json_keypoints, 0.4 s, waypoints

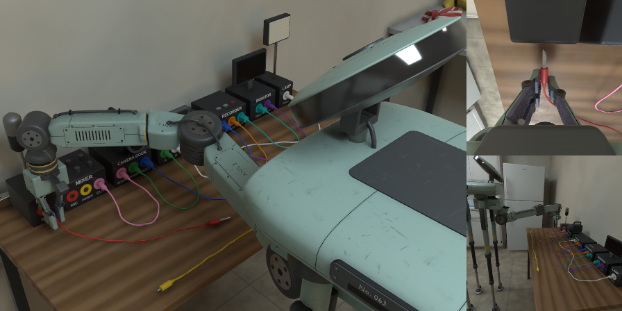R 822 220 56, 0 1 -100, 3 -100 -1, 13. Base. Camera -208 586 905, 61 -57 -55, -68 -73 0
{"arm": {"points": [822.1, 219.3, 176.0, 821.4, 236.3, 56.1, 822.5, 203.7, 55.9]}, "base": [0.0, 0.0, 0.000]}

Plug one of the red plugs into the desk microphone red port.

{"arm": {"points": [830.5, 221.2, 176.1, 830.8, 231.1, 56.1, 831.3, 211.1, 56.1]}, "base": [0.0, -0.3, 0.000]}
